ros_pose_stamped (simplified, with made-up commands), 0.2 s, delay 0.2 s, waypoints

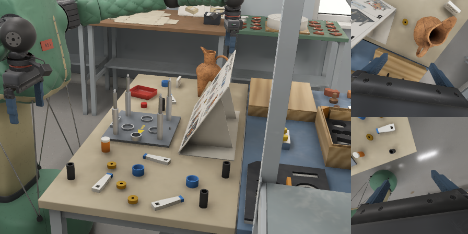R 491 -666 251, 0 1 -100, 2 -100 -1, 110. L 870 233 242, 0 0 -100, -35 94 0, 110. Camera 1192 -1593 752, -26 87 -42, 95 30 3
right_pose: {position: {x: 0.4912, y: -0.6663, z: 0.2514}, orientation: {x: -1.000, y: -0.010, z: 0.000, w: 0.004}}
right_gripper: {position: 0.1100}
left_pose: {position: {x: 0.8704, y: 0.2330, z: 0.2420}, orientation: {x: 0.176, y: -0.984, z: -0.001, w: 0.001}}
left_gripper: {position: 0.1100}

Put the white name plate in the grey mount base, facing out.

right_pose: {position: {x: 0.4935, y: -0.6616, z: 0.2485}, orientation: {x: -1.000, y: -0.009, z: 0.001, w: 0.006}}
left_pose: {position: {x: 0.8704, y: 0.2330, z: 0.2426}, orientation: {x: 0.176, y: -0.984, z: -0.001, w: 0.001}}
